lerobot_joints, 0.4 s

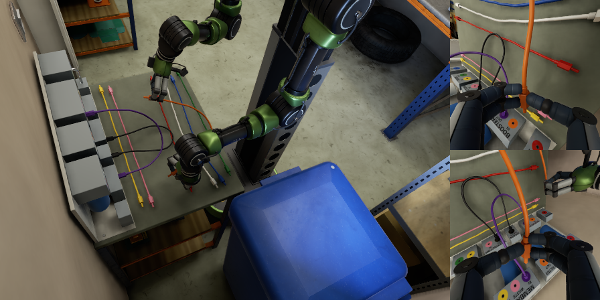R joints -33 -3 124 -21 -111 -47, 450 1 261, 44 45 -78, 7 85 53, 5, tips 0 -9 126, 12 12 131, -12 13 131. L joints 7 -5 100 -6 -94 -87, 448 198 102, 13 -55 -83, -14 82 -56, 5, tips 0 10 126, 12 -12 130, -12 -12 131. Torso joints 767. Base. Camera 640 678 1084, -33 -42 -84, -89 43 14
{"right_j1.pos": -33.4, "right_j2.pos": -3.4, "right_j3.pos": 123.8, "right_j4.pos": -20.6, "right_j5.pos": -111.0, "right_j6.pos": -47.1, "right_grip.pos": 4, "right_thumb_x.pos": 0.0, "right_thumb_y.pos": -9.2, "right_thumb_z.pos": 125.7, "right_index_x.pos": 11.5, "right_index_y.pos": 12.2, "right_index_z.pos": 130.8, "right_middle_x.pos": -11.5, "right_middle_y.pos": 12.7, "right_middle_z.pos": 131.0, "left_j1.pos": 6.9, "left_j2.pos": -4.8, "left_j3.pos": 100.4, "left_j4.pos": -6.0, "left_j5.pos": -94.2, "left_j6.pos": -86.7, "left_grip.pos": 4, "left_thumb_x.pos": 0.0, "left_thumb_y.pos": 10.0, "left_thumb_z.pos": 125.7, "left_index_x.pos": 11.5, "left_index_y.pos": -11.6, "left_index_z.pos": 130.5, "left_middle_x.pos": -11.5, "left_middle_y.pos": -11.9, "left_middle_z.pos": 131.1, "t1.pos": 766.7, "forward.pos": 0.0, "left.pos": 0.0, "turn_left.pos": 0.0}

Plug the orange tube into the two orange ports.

{"right_j1.pos": -31.9, "right_j2.pos": 16.9, "right_j3.pos": 100.5, "right_j4.pos": -21.4, "right_j5.pos": -111.4, "right_j6.pos": -61.4, "right_grip.pos": 0, "right_thumb_x.pos": 0.0, "right_thumb_y.pos": 10.7, "right_thumb_z.pos": 109.8, "right_index_x.pos": 11.5, "right_index_y.pos": -8.2, "right_index_z.pos": 117.3, "right_middle_x.pos": -11.5, "right_middle_y.pos": -8.2, "right_middle_z.pos": 117.3, "left_j1.pos": 4.4, "left_j2.pos": 7.9, "left_j3.pos": 78.7, "left_j4.pos": -3.0, "left_j5.pos": -82.5, "left_j6.pos": -93.3, "left_grip.pos": 0, "left_thumb_x.pos": 0.0, "left_thumb_y.pos": -9.9, "left_thumb_z.pos": 110.8, "left_index_x.pos": 11.5, "left_index_y.pos": 7.2, "left_index_z.pos": 117.5, "left_middle_x.pos": -11.5, "left_middle_y.pos": 8.2, "left_middle_z.pos": 117.1, "t1.pos": 766.8, "forward.pos": 0.0, "left.pos": 0.0, "turn_left.pos": 0.0}
